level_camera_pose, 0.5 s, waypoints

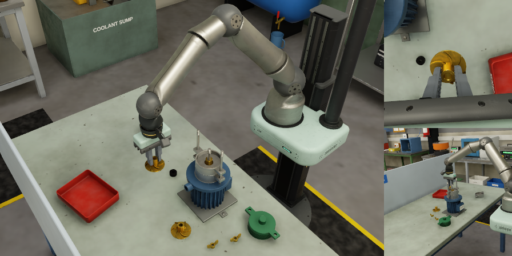R -118 957 927, 1 100 1, -80 1 -60, 20. Base. Camera 1117, 0 66 75, 100 -1 0
R471739482501600501420501440020 B500500500

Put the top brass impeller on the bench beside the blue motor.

R469766482500600500420500440000
